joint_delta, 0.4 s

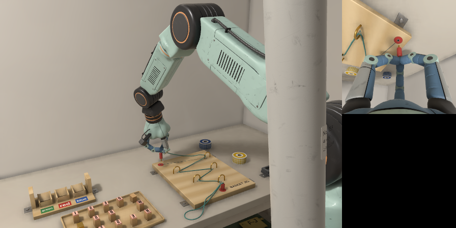R joints 11 50 78 -23 39 19, 592 -192 67, 9 -29 -95, 97 -21 15, 0, tips 0 -5 133, 9 5 132, -4 5 134. Torso joints 285. Base. Camera -174 483 548, 69 -65 -31, -69 -72 -2

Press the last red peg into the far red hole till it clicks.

R499505507494489509500t500506496i494496495m509492492
